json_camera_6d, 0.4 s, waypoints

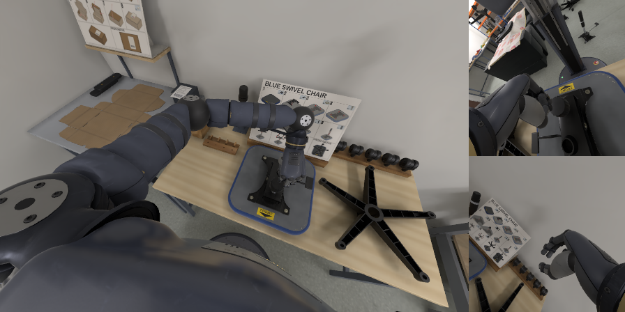R 523 -79 284, 1 23 97, 2 -97 23, 17, tips 15 31 124, 23 62 125, 6 63 125, -10 40 66, -21 39 60. L 168 83 566, 1 55 84, 12 -83 54, 0, tips 24 -46 83, 17 -51 125, 6 -43 77, -10 -40 67, -23 -39 61. Base. Head 21 57. Camera 727, 0 -55 -84
{"right": {"position": [0.523, -0.079, 0.284], "rotation": [-1.000, -0.014, 0.012, 0.017, -0.973, 0.229], "gripper": 0.017, "thumb": [0.015, 0.031, 0.124], "index": [0.023, 0.062, 0.125], "middle": [0.006, 0.063, 0.125], "ring": [-0.010, 0.040, 0.066], "little": [-0.021, 0.039, 0.060]}, "left": {"position": [0.168, 0.083, 0.566], "rotation": [-0.993, -0.098, 0.073, 0.122, -0.831, 0.543], "gripper": 0.000, "thumb": [0.024, -0.046, 0.083], "index": [0.017, -0.051, 0.125], "middle": [0.006, -0.043, 0.077], "ring": [-0.010, -0.040, 0.067], "little": [-0.023, -0.039, 0.061]}, "base": [0.000, 0.000, 0.000], "head": [0.365, 0.990]}

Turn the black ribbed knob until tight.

{"right": {"position": [0.523, -0.079, 0.284], "rotation": [-1.000, -0.014, 0.012, 0.017, -0.973, 0.231], "gripper": 0.017, "thumb": [0.015, 0.031, 0.124], "index": [0.023, 0.062, 0.125], "middle": [0.006, 0.063, 0.125], "ring": [-0.010, 0.040, 0.066], "little": [-0.021, 0.039, 0.060]}, "left": {"position": [0.191, 0.082, 0.582], "rotation": [-0.993, -0.099, 0.069, 0.120, -0.747, 0.654], "gripper": 0.000, "thumb": [0.021, -0.044, 0.081], "index": [0.017, -0.048, 0.124], "middle": [0.006, -0.044, 0.074], "ring": [-0.010, -0.040, 0.067], "little": [-0.023, -0.039, 0.060]}, "base": [0.000, 0.000, 0.000], "head": [0.362, 0.989]}
